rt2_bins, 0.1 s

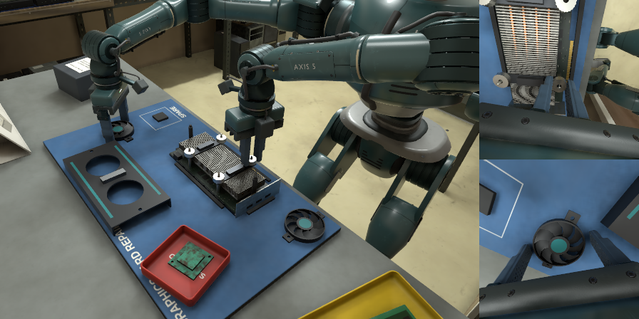R 507 -449 25, 0 1 -100, 76 65 0, 94. L 379 -109 70, 0 1 -100, -97 23 0, 21. Base. Camera 833 283 544, -57 -53 -63, -71 70 5

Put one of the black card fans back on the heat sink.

0 128 128 128 128 128 128 38 128 128 128 128 128 128 255 128 128 128
